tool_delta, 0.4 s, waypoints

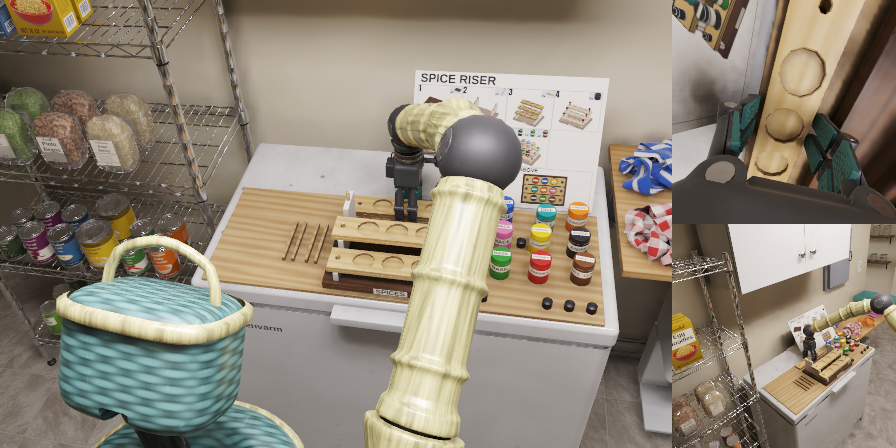R 82 1050 1164, -1 100 1, -22 1 -98, 70. Camera 1077, -6 68 73, 100 8 0

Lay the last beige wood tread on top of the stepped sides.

R500500500500500500480
